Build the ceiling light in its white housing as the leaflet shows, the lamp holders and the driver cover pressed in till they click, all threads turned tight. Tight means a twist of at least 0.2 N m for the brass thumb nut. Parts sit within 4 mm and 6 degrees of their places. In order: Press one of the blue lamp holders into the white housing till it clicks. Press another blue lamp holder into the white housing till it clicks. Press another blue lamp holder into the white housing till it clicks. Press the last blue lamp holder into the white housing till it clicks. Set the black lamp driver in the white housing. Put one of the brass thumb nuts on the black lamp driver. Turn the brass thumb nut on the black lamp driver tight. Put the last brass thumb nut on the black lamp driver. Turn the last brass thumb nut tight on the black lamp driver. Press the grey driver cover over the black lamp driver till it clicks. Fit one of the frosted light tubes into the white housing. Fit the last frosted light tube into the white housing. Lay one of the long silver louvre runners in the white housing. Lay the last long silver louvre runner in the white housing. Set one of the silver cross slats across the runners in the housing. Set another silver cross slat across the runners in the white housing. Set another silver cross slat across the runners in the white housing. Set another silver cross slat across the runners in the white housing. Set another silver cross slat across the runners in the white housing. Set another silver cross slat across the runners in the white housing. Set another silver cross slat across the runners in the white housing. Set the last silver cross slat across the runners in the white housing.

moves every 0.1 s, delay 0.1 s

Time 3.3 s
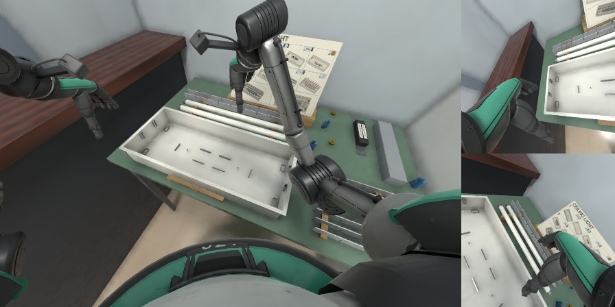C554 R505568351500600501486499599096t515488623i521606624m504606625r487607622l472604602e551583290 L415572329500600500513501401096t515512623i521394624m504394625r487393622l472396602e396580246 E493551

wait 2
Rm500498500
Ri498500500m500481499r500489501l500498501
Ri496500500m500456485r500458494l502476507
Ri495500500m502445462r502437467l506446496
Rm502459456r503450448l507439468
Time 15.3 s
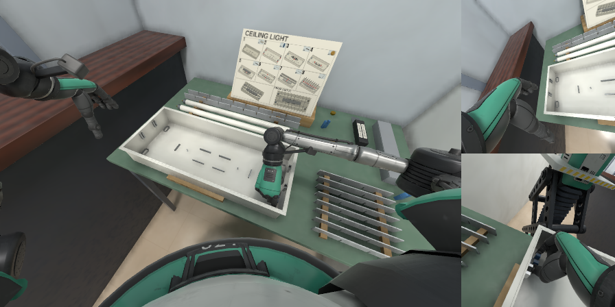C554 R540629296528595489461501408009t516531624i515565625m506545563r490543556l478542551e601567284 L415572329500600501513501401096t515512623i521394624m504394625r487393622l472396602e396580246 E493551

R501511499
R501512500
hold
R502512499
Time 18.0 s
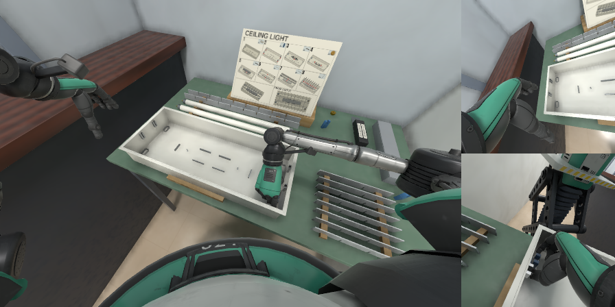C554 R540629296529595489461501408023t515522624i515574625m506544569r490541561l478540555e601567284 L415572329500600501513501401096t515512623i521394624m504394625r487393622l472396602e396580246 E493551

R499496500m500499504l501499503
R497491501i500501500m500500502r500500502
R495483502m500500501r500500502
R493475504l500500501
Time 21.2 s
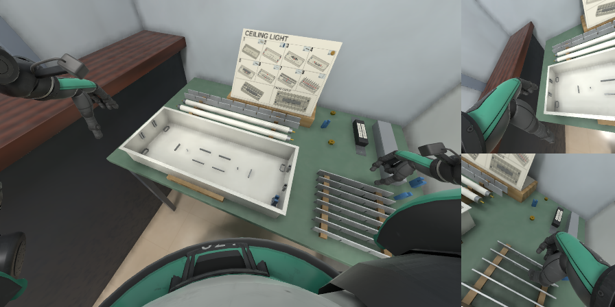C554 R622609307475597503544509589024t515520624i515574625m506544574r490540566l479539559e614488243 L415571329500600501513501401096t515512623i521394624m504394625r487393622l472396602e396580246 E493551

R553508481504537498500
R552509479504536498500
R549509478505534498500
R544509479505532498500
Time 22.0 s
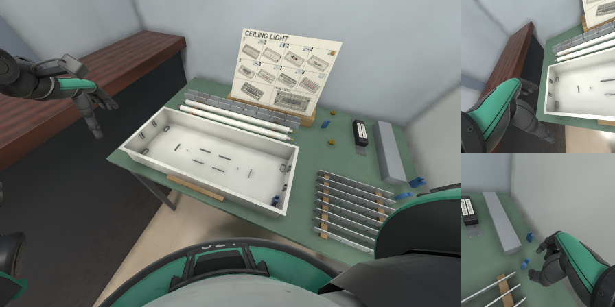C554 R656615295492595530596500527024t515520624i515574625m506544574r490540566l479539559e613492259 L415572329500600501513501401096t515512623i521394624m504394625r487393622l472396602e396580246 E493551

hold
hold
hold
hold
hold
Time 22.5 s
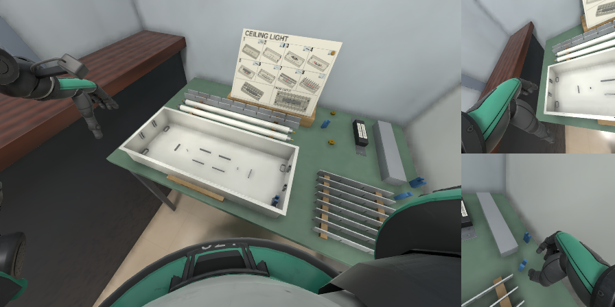C554 R657615295492595530596500526024t515520624i515574625m506544574r490540566l479539559e613492259 L415572329500600501513501401096t515512623i521394624m504394625r487393622l472396602e396580246 E493551

hold
R499500501
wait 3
R500503501
R500507503e500506510
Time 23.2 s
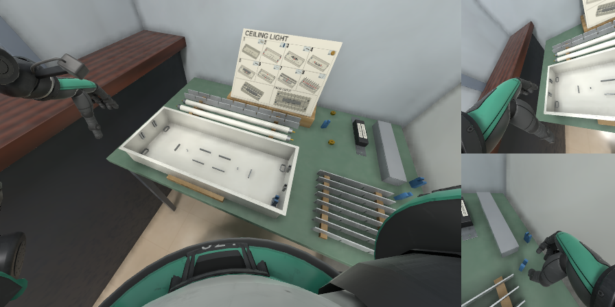C554 R656615295492595530596500526024t515520624i515574625m506544574r490540566l479539559e613492260 L415572329500600501513501401096t515512623i521394624m504394625r487393622l472396602e396580246 E493551

R499514506499501500500e501512517
R499520508e504517517
R499522509e505520515
R499521508e504519514
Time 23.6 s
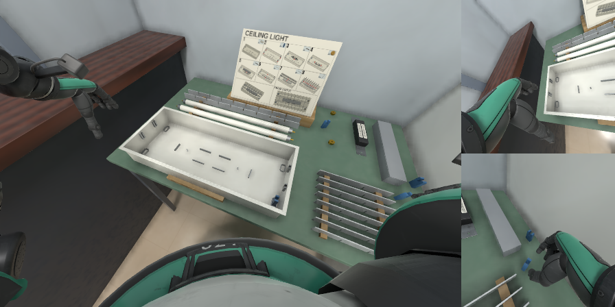C554 R656622298492595529597500526024t515520624i515574625m506544574r490540566l479539559e614499266 L415572329500600501513501401096t515512623i521394624m504394625r487393622l472396602e396580246 E493551

R499518506e502517513
R499514505e500513513
R499510503e499510511
R499505502e499505507
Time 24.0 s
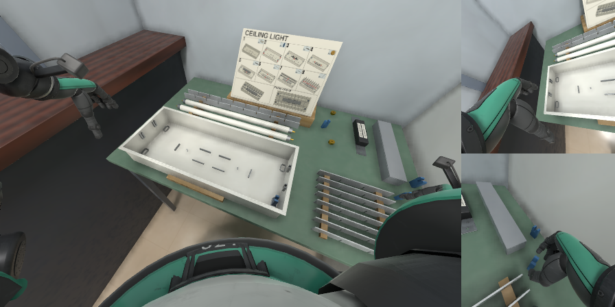C554 R656629301492595529597500525024t515520624i515574625m506544574r490540566l479539559e614504272 L415571329500600501513501401096t515512623i521394624m504394625r487393622l472396602e396580246 E493551

Re500503503
hold
hold
hold
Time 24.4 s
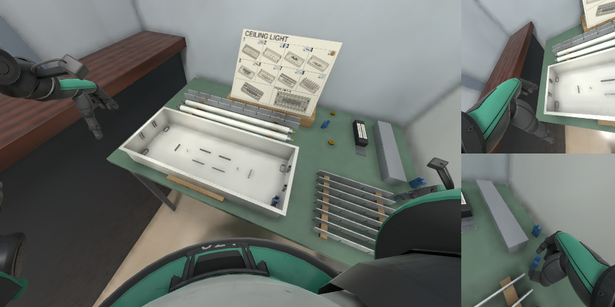C554 R655630301492595530597500525024t515520624i515574625m506544574r490540566l479539559e614505273 L415572329500600500513501401096t515512623i521394624m504394625r487393622l472396602e396581246 E493551

R500500499t500505500i500494500
R501501499t500511500i500489500
Rt500511500i500488500
R500500499t500502500i500498499
Rt501510497i502487496m500500499r500500499l500501499
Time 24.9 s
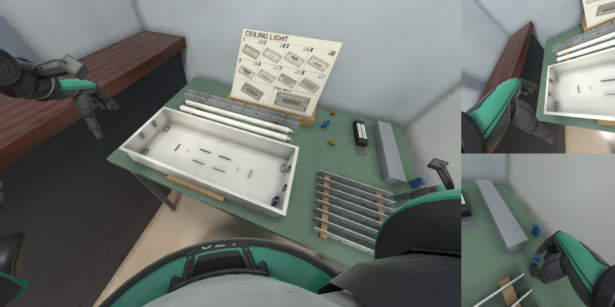C554 R656630301492595529597500525012t515528624i515566626m506544574r490540566l479539559e615506272 L415572329500600500513500401096t515512623i521394624m504394625r487393622l472396602e396581246 E493551

Rt503527490i505472489m500500497r500500497l500500498
Rt505541480i508461479l501500497
R500499500m500500497r500500497l501500497
R500495500t506540480i506461478m500500497r500500497
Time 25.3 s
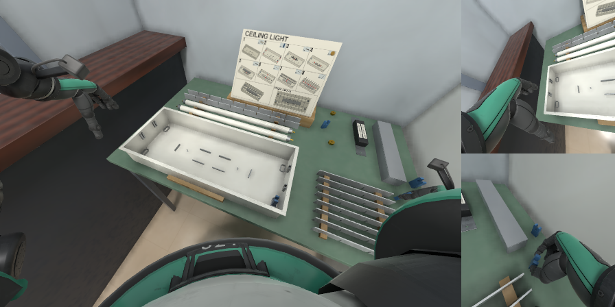C554 R656630301492595529597500525009t514529624i516563625m506544571r491540563l479539557e615506272 L415572329500600501513501401096t515512623i521394624m504394625r487393622l472396602e396580246 E493551

R500489501m500500497l500500498
R498479503500498500500t508540480m500500497r499500497l500500498
R495469505499495501500
R489462510498489502500m500500497r500501497l500501498
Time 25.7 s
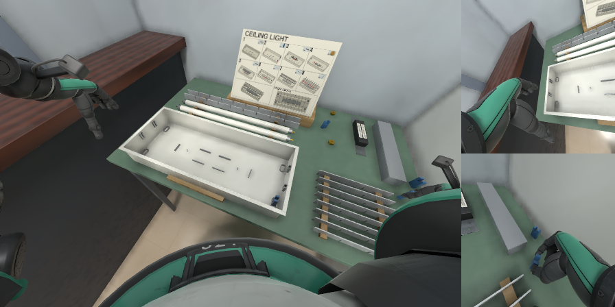C554 R655624301492595529596500527009t514530624i516564625m507544567r490540560l479539554e611498271 L415572329500600500513500401096t515512623i521394624m504394625r487393622l472396602e396580246 E493551

R484458515497483502500
R479458519497477502500m500500497r500501498l500501498
R477462520496474503500
R479475517497476502500
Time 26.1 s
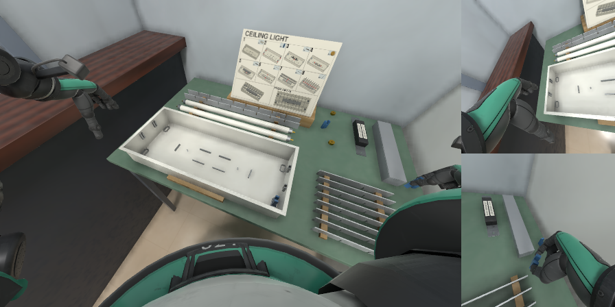C554 R647607307483596522586504551009t514530624i516564625m507544564r490541557l479540552e607485259 L415572329500600500513500401096t515512623i521394624m504394625r487393622l472396602e396580246 E493551

R482486513498480502500i508461479m500501499r500501499l500501499
R483493512498482502500
R484494512498482501500
R482495511499481501500r499501499
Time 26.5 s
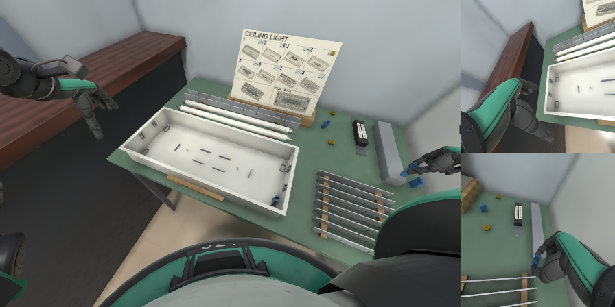C554 R640601313476596512567508573010t514530624i515564625m507545563r490542556l478541551e613487241 L415572329500600500513500401096t515512623i521394624m504394625r487393622l472396602e396581246 E493551

R480496511500480501500e523541450
R478497512500480502500e517537468
R476497513500477502500e513534480
R470496515501470502500e514540485
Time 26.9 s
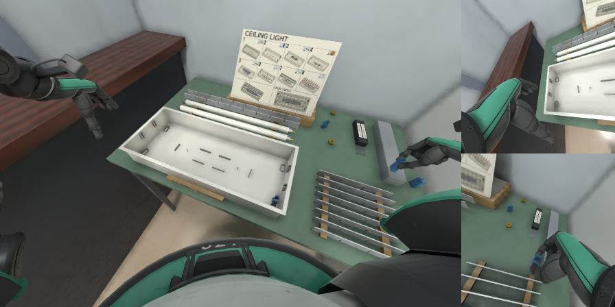C554 R631600317473596504544509589010t515530624i515564625m507545563r490543556l478541551e621503226 L415572329500600501513501401096t515512623i521394624m504394625r487393622l472396602e396581247 E493551

R465496515501465502500
R462495514502463502500
R463496511502462503500
R464497509502462503500
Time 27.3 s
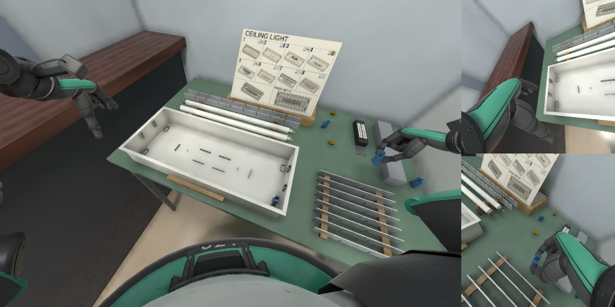C554 R617598321472596491495508600010t515530624i515564625m507545563r490543556l478541551e626518227 L415572329500600501513501401096t515512623i521394624m504394625r487393622l472396602e396580246 E493551

R464498509503462503500
R464499508503463503500
R464499507502463503500
R465500506502463502500
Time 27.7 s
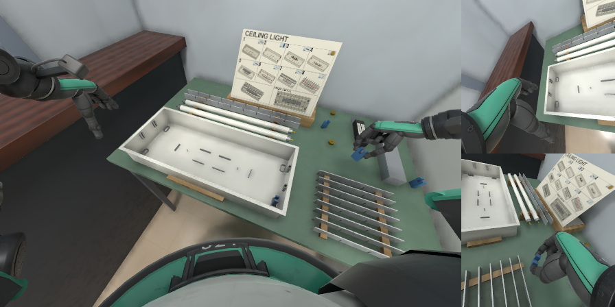C554 R602597324476595480444503583010t515530624i515564625m507545563r490543556l478541551e628526238 L415572329500600500513501401096t515512623i521394624m504394625r487393622l472396602e396580246 E493551

R465501506502462502500
R465501506502462502500
R466502505501463501500
R467502504501463501500
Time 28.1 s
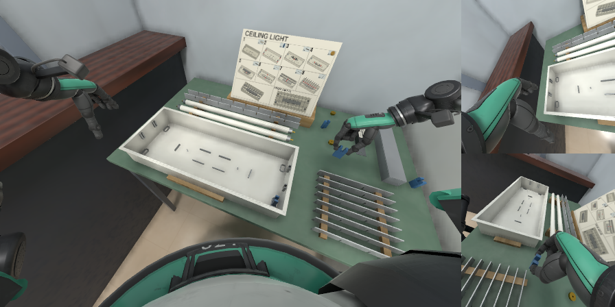C554 R587598326488595473409500541010t515530624i515564625m507545563r490543556l478541551e627533255 L415572329500600501513501401096t515512623i521394624m504394625r487393622l472396602e396580246 E493551

R467502504501463501500
R467502504501463500500
R468504504500463500500
R469504504500462500500
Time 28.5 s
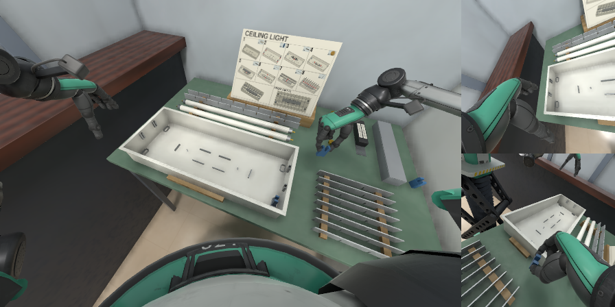C554 R574599328503596472401500488010t515530624i515564625m507545563r490543556l478541551e620541272 L415572329500600501513501401096t515512623i521394624m504394625r487393622l472396602e396580246 E493551

R469504504500462500500e473510540
R470504504500463499500
R471505503500463499500
R472505503500463499500
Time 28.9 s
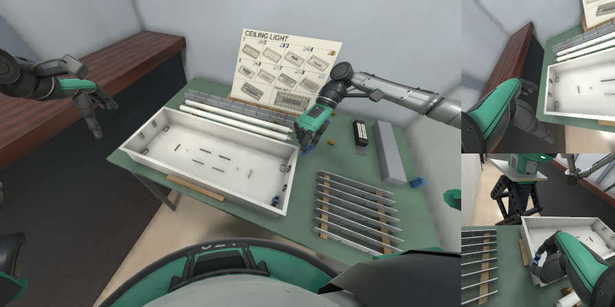C554 R562601329518596477421500438010t515530624i515564625m507545563r490543556l478541551e607545288 L415572329500600500513501401096t515512623i521394624m504394625r487393622l472396602e396580246 E493551

R473507503499464499500
R476513503499466499500e466499528
R481520502499471499500e470494523
R489527502500480499500e478500514
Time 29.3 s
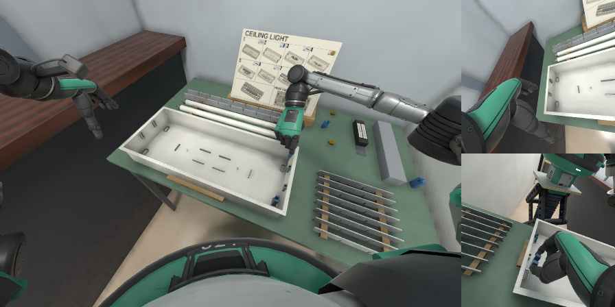C554 R552605331528595488462500408010t515530624i515564625m507545563r490543556l478541551e594546299 L415572329500600500513501401096t515512623i521394624m504394625r487393622l472396602e396580246 E493551

R497531501500489500500e486509507
R503533499500495500500e492512502
R505528500
R504520499
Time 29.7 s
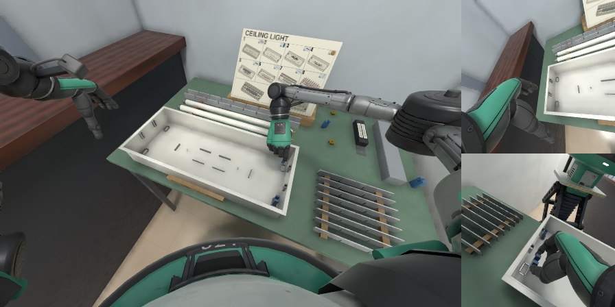C554 R551618331530595492476500403010t515530624i515564625m507545563r490543556l478541551e589550301 L415572329500600500513500401096t515512623i521394624m504394625r487393622l472396602e396580246 E493551

R502512499
R501505499
R500501500
hold
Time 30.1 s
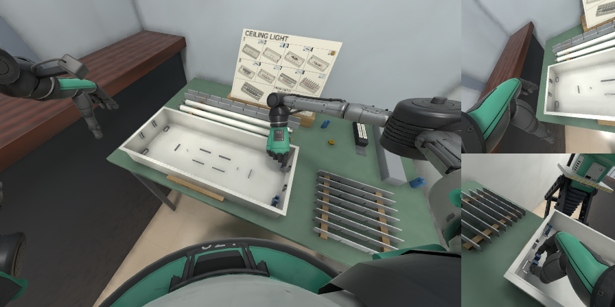C554 R552623332530595492476500403010t515530624i515564625m507545563r490543556l478541551e589551301 L415572329500600501513501401096t515512623i521394624m504394625r487393622l472396602e396580246 E493551

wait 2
R501500500
R503502500500501500500
R504504499
R505506499501502501500
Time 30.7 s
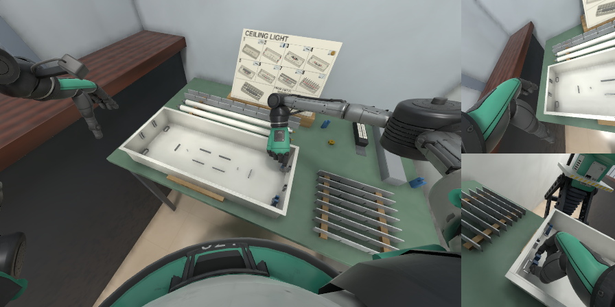C554 R553624332530595492475500403010t515530624i515564625m507545563r490543556l478541551e589551300 L415572329500600501513501401096t515512623i521394624m504394625r487393622l472396602e396580246 E493551

R504507499
R503508499
R501508500
R500507500
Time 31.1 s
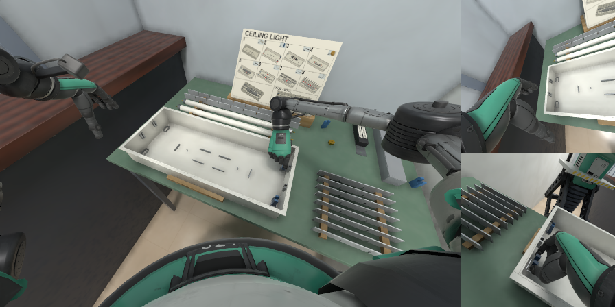C554 R554627331529595492474500404010t515530624i515564625m507545563r490543556l478541551e590553300 L415572329500600501513501401096t515512623i521394624m504394625r487393622l472396602e396580246 E493551

R500505500
hold
R500501500
hold
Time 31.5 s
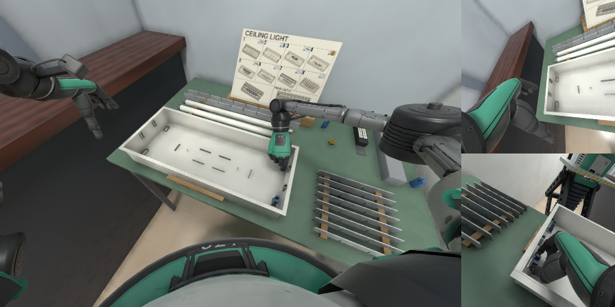C554 R554629331529595493474501404010t515530624i515564625m507545563r490543556l478541551e589553300 L415572329500600501513501401096t515512623i521394624m504394625r487393622l472396602e396580246 E493551

hold
R500501500
R500503500
R500505500
R501507499
